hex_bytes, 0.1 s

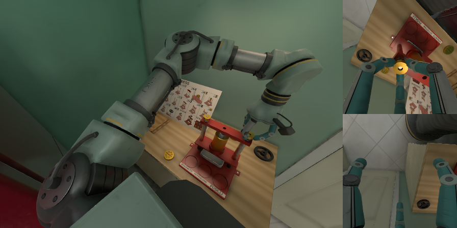R 465 405 -13, 0 100 0, -42 0 91, 142, tips 0 -82 147, 71 41 147, -71 41 147. L 293 334 283, -2 100 -1, -89 -2 -45, 25, tips 0 21 146, 18 -9 146, -17 -9 146. Base. Head 44 39. Camera 595, 0 64 77, 100 0 0

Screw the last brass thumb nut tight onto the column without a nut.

8008008008008008000008008008008008008008008008008098058047FF8007C6ED480087983A84D7BF82D7A07B983A800800800800800
